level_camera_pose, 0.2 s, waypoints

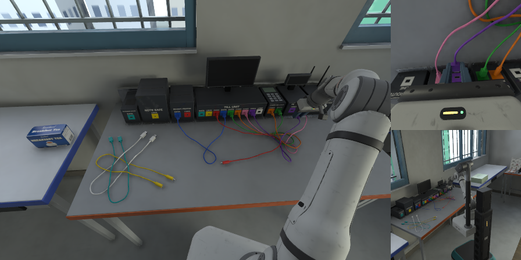R 517 553 639, -3 94 34, -100 -1 -6, 20. Base. Head 17 46. Camera 603, 0 72 70, 100 0 0
R629638410497594534400499494020 B500500500 E500500

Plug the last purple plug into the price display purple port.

R629638412498594535400500493000
